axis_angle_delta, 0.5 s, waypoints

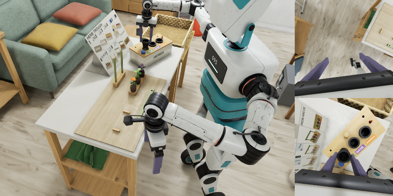R 313 -634 964, 0 0 -100, -93 37 0, 55. L 504 327 1088, 0 0 -100, 0 -100 0, 128. Base. Camera 660 810 1874, -18 -69 -70, -98 22 4

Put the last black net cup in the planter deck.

right position: 0.0 0.1 -2.9; rotation: 0.88 0.48 0.08 0.4; gripper: 4.5
left position: 0.0 0.0 0.0
base: 0.0 0.0 0.0
